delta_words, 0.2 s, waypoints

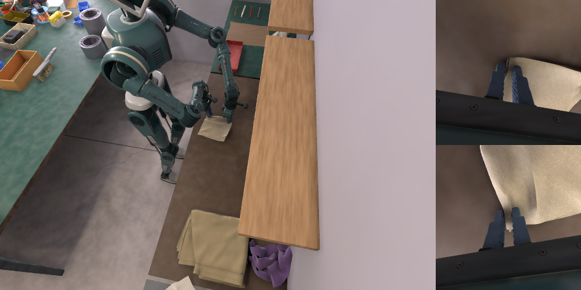R -48 1132 917, 25 95 -17, -34 -7 -94, 13. L 68 1134 876, -2 100 -6, -34 -6 -94, 13. Base. Camera 1929, 0 85 53, 100 0 0

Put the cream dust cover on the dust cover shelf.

R down 3 near 3 tipaway 0 close 5 L left 2 down 3 near 3 tipaway 0 close 5 B500500500
